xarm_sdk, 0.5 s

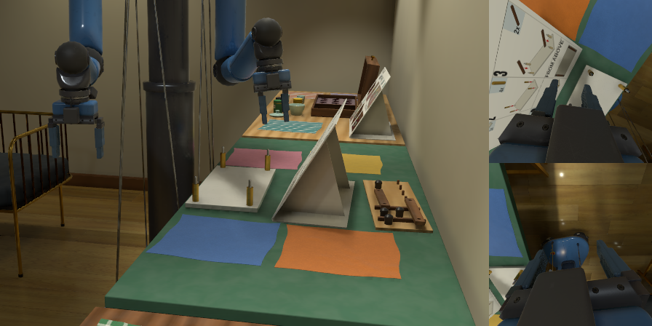R 527 -142 992, 0 0 -100, 0 -100 0, 94. L 372 336 1052, 18 12 -98, 6 -99 -11, 46. Base. Camera 1902 249 1338, -97 1 -26, 0 100 2
right.set_servo_cartesian([527.3, -141.8, 991.9, -180.0, 0.0, 0.0])
right.set_gripper_position(850)
left.set_servo_cartesian([372.0, 335.8, 1052.4, -173.5, -10.5, 2.3])
left.set_gripper_position(417)
base.move(0.0, 0.0, 0.0)

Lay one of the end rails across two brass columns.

left.set_servo_cartesian([380.3, 434.2, 1104.1, -170.2, -14.9, 0.4])
base.move(0.2, 0.0, 0.0)
